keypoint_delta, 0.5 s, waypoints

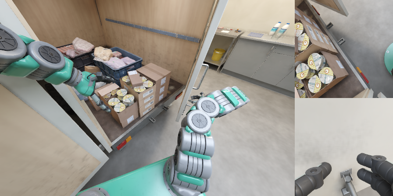R 451 747 726, -59 53 61, 72 0 69, 34, tips 0 -26 146, 12 26 147, -12 26 147. L -176 318 341, 42 83 37, 10 37 -92, 126, tips 0 75 145, 12 -74 147, -12 -74 147. Camera 994, 0 71 71, 100 0 0

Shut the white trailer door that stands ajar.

R426501535516500517489499489t500512499i500491500m500491500 L500500500
